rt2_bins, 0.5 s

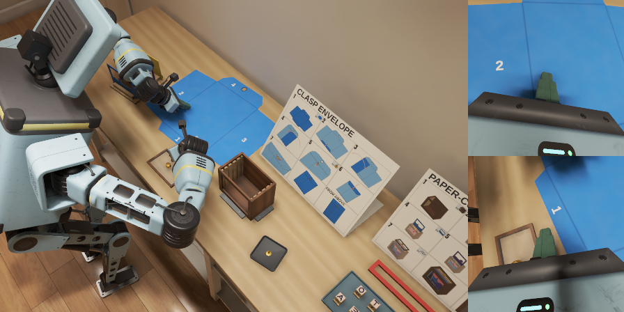R 424 -140 17, -4 66 -75, 100 3 -3, 0. L 555 31 16, 66 -5 -75, -9 -100 -1, 0. Base. Camera 116 -1036 1234, 31 50 -81, 85 -53 -1

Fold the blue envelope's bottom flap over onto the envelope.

0 131 128 125 128 128 128 255 128 128 128 128 128 128 255 128 128 128
